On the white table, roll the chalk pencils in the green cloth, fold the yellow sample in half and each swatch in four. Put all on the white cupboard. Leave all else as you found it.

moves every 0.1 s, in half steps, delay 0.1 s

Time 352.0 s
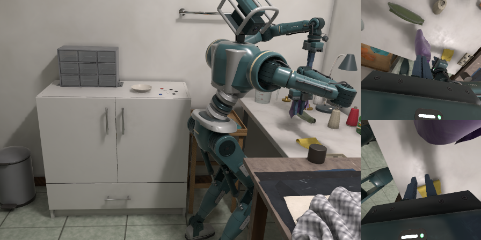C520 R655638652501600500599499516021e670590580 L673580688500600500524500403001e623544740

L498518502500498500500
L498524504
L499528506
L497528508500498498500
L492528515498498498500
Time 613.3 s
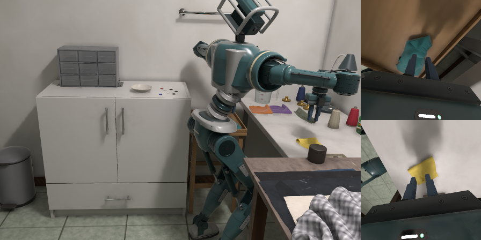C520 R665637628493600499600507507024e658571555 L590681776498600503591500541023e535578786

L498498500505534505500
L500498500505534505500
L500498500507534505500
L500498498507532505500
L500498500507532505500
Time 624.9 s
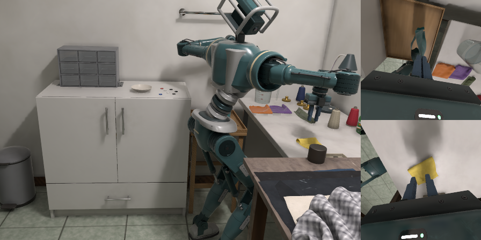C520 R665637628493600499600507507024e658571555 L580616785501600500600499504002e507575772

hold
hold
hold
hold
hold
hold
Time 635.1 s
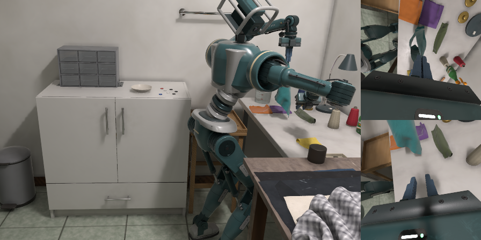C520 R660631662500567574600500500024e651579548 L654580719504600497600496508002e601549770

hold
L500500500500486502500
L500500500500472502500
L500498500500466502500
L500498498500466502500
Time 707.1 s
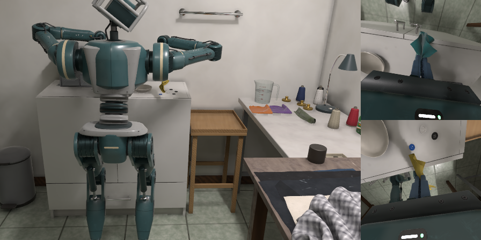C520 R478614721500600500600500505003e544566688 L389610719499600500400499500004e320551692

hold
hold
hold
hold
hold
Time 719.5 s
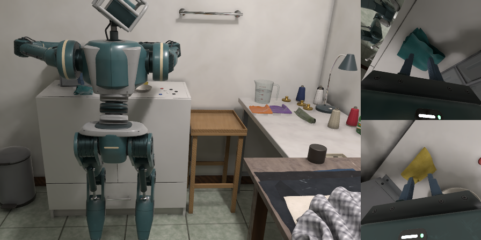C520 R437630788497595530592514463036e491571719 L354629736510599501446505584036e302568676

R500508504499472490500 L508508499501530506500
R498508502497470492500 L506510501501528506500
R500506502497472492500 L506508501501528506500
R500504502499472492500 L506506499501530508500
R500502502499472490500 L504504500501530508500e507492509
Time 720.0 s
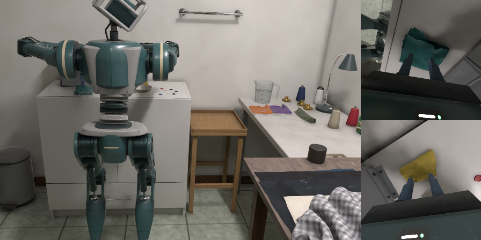C520 R437632789498596527599505489039e488572719 L356631736504600500472501596039e304568680

R500502502499474490500 L502504500501528506500
R500502500499484494500 L500502502500516502500
L500500500500506500500
hold
hold
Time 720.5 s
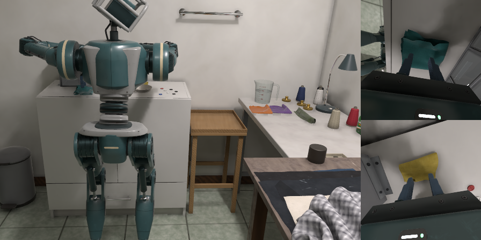C520 R437632789499597526600499507039e487572719 L356632736500600500491500600039e306567682

L500506500
L502512502500498500500
L504518502
L504522500502498500500
L502522498
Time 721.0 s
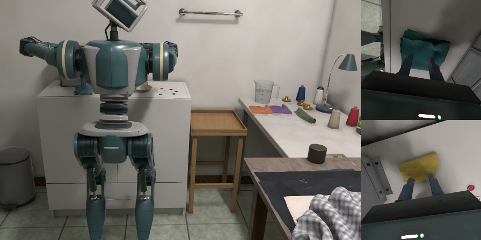C520 R437632789499597526600499507039e487572719 L357634736500600500490500600039e306568682

L502518500500498500500
L498510500
L494506499
L488504497
L484504498
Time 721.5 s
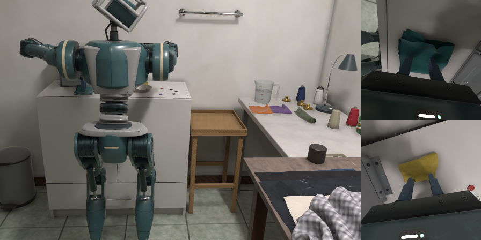C520 R437632789499597526600499507039e487572719 L357638736500600501489499599039e306570682

L480502498
L480502498
L482502498
L486502498
L488504499
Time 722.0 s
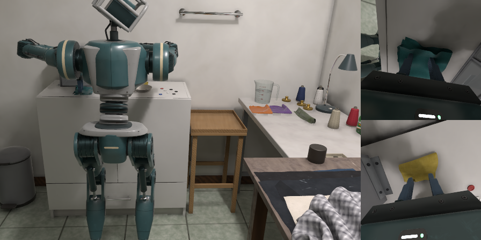C520 R437632789499597526600499507039e487572719 L352639735500600501489499599039e304571679

L490506499
L490508499
L492508501
L494506501
L496506500
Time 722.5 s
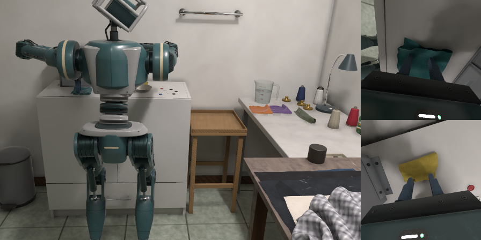C520 R437632789499597526600499507039e487572719 L349640735500600501489499599039e303571678

hold
hold
L498496500
L498488500
L500480500
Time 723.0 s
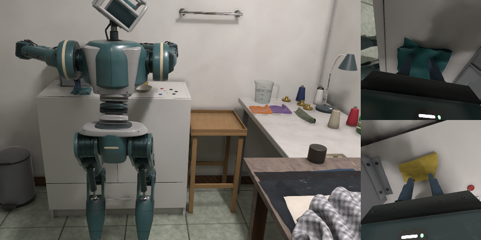C520 R437632789499597526600499507039e487572719 L348640735500600501489499599039e302571677

L500476500
L498478498498500504500
L494480499499500506500
L490482501501500506500
L486484500501500506500
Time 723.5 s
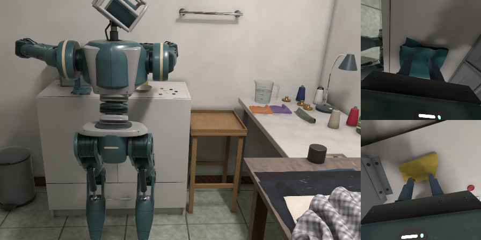C520 R437632789499597526600499507039e487572719 L347635735498600500489500599039e302569677

L488488499499500506500
L492492499499500506500
L496496500
L498498500
hold
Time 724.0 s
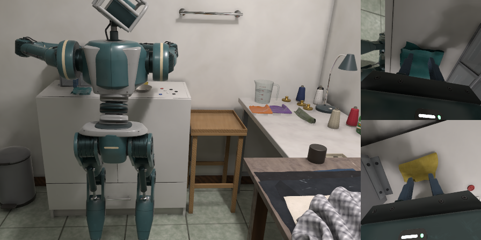C520 R437632789499597526600499507039e487572719 L345632735493600500489499599039e302568677

hold
L498504500500498500508e502494502
L496506502502496498515
L495510505502496498500
L490512503500496498508
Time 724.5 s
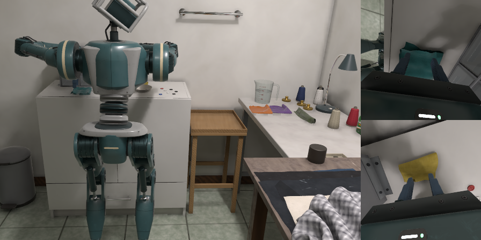C520 R437632789499597526600499507039e487573719 L344632735493600501487499599054e302567677

L490514503500494498500
L490514503
L492516501500498498500
L494516499
L494514499500500498500
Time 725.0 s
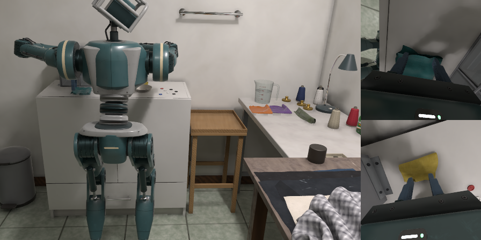C520 R437632789499597526600499507039e487573719 L342636736495600500484499599062e302569676

L494514501502500496500
L496516500
L496514500500500496500
L498510500500500496500
L498506500
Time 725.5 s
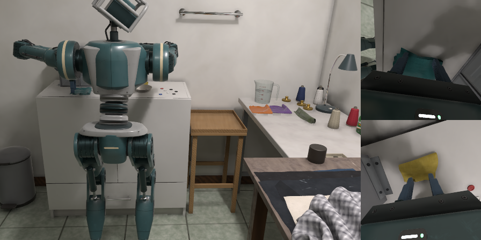C520 R437632789499597526600499507039e487573719 L341640736498600500484500599062e301571675

L500504500500500498500
L500502500
hold
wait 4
L500496500
L500490500
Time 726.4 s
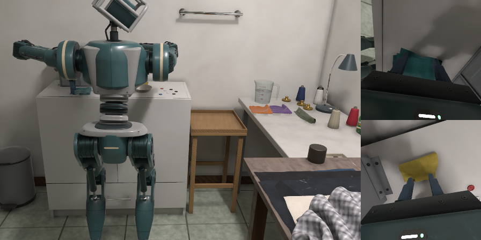C520 R437632789499597526600499507039e487573719 L341641736500600500484500599062e301571674

L502482500
L502474500502498500497
L504468498502492500500
L508464497502488500496
L515458492502486500500
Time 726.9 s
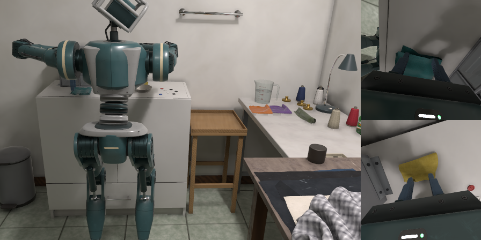C520 R437632789499597526600499507039e487573719 L341635735500600501481499598059e300570673

L519454490502484500497
L519454488502484500500
L519458488502484500497
L515468490500484500500
L509478495502484500500e502484500
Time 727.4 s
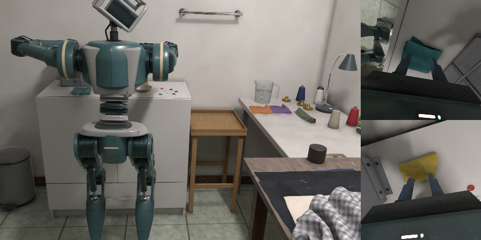C520 R437632789499597526600499507039e487573719 L346623733500600503467497594050e300566672

L506490497
L502496500500498500500
hold
hold
R500498500500484502504
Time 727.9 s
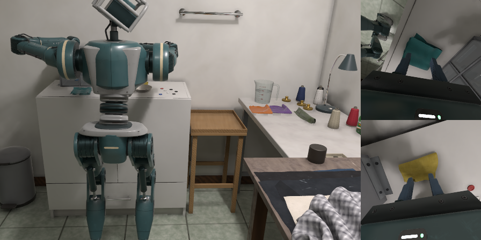C520 R437632789499597526600499507039e487573719 L347620732499600504460496592050e300564672

R502498502502470502508e516496500
R504498502502468500500
R506496501502468500503
R508496503502466502500
R512496503502466502503
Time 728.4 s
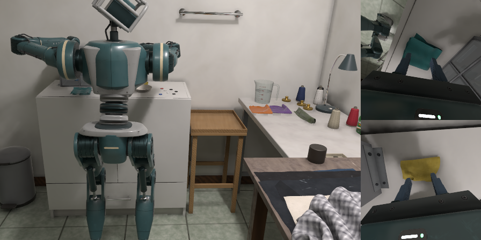C520 R438632790492596526595499530050e491572719 L347620732499600504460496592050e300564672

R512496503502466500500
R513496505502466500504
R515496504502468500500
R514496502502468502503
R512498503500466502500
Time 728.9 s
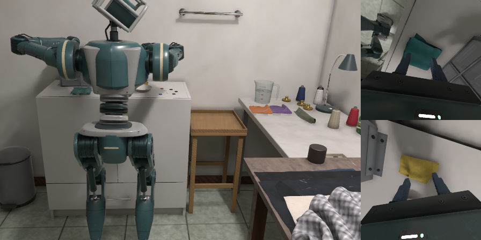C520 R441631790484596524581499559057e496574718 L347620732499600504460496592050e300564672

R512498503502468502503
R510500503504472502500e514500496
R513500505506474503503e519500494
R515502506507474505500
R515504504507476505503
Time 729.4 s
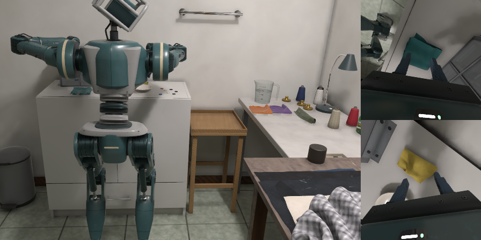C520 R445630791475594521561498579066e500575717 L347620732499600504460496592050e300564672

R515504504509476505500
R515506504509476505504
R515506506507476505500
R515506504507476505503
R514508502507476505500
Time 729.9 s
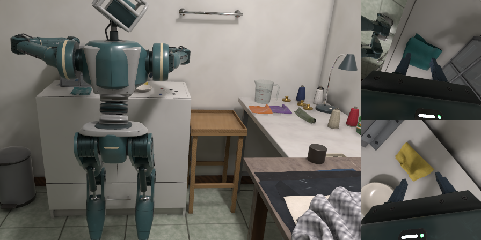C520 R449632793466592521541494591073e505578716 L347620732499600504460496592050e300564672

R515506504509476505503
R513506505507476505500
R510506503507474505503
R506506501509474505500
R506504501509476505503
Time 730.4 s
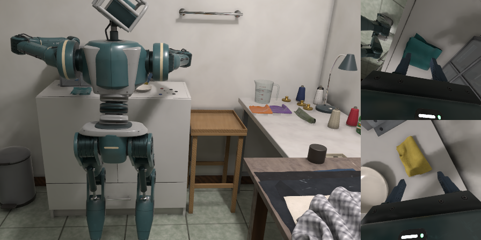C520 R452633793456588518518489598082e506582715 L347620732499600504460496592050e300564672

R504502502507476505500
R502502500507478505500
R500502498504486503500
R502500500
hold
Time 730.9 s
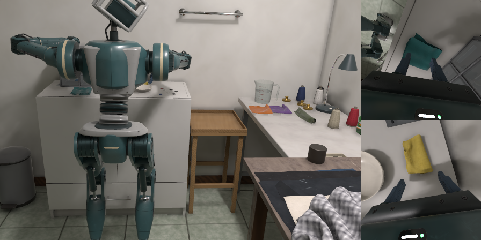C520 R453634793449585514499483599085e506585715 L347620732499600504460496592050e300564672

hold
R498500502503502494500
R495498505507502487497e500480502
R489496507508504483500
R485496510508504483500
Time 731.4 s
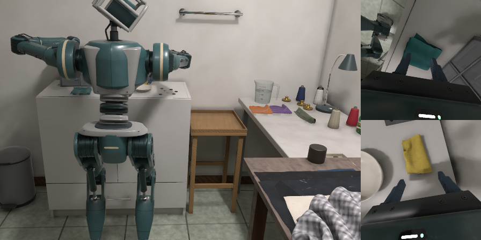C520 R453634794454587516499481598085e506583715 L347620732499600504460496592050e300564672

R481496510508504485500
R477494511508504485500
R475494509508504483500
R473494511508502483500
R475496509508502485497
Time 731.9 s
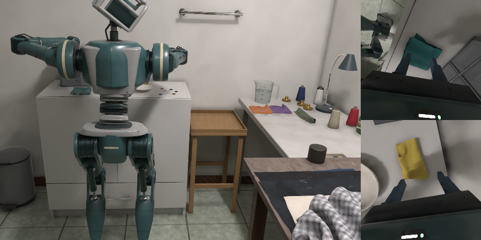C520 R447633797468592525499474596082e500578717 L347620732499600504460496592050e300564672

R477498507506504485497
R478502505504504483500
R476504505504504481500
R476510503502502482500
R478512501502502482500
